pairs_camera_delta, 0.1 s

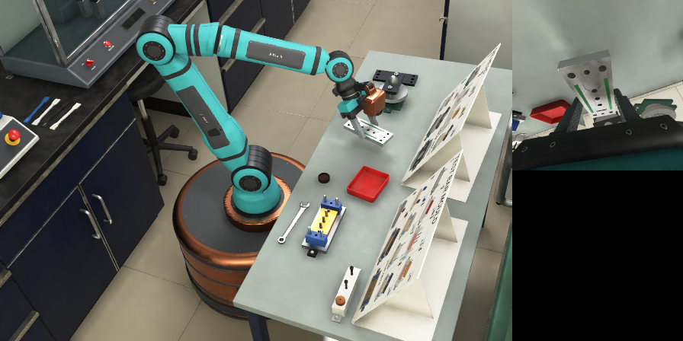R 351 -132 1948, 46 82 35, 68 -58 45, 56. Camera 1370, -13 -71 -69

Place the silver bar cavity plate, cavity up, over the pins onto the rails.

position x=-33 y=+33 z=-55 rotation rx=+1.1 ry=+9.1 rz=+9.2 grip=-15
